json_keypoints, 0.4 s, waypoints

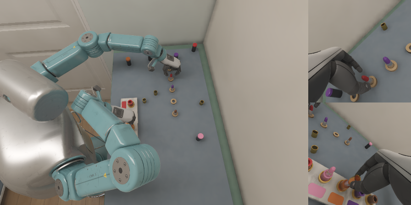R 379 -129 115, 0 0 -100, 77 -64 0, 5, tips 16 32 125, 16 60 125, 7 45 62. L 706 -6 61, 0 0 -100, -86 51 0, 19, tips 15 -23 125, 15 -71 125, 7 -43 74. Base. Camera 357 -404 799, 22 38 -90, 83 -55 -3
{"right": {"points": [378.4, -128.7, 235.0, 368.9, -120.4, 114.9, 388.5, -136.8, 115.0], "thumb": [16.1, 32.2, 124.8], "index": [16.1, 60.5, 125.3], "middle": [6.7, 44.8, 62.3]}, "left": {"points": [705.5, -5.8, 181.1, 688.9, 4.2, 61.1, 722.8, -15.7, 61.2], "thumb": [14.9, -22.9, 124.8], "index": [15.1, -70.9, 125.3], "middle": [6.5, -43.4, 74.3]}, "base": [0.0, 0.0, 0.000]}

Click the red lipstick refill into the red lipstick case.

{"right": {"points": [378.5, -128.8, 219.7, 371.2, -122.3, 99.7, 386.5, -135.1, 99.7], "thumb": [17.9, 49.2, 119.7], "index": [18.4, 44.9, 119.5], "middle": [6.7, 44.9, 62.3]}, "left": {"points": [705.9, -5.5, 162.5, 693.0, 2.2, 42.5, 719.2, -13.2, 42.6], "thumb": [15.2, -31.8, 123.0], "index": [15.4, -64.7, 124.2], "middle": [6.5, -43.5, 73.0]}, "base": [0.1, 0.1, 0.000]}
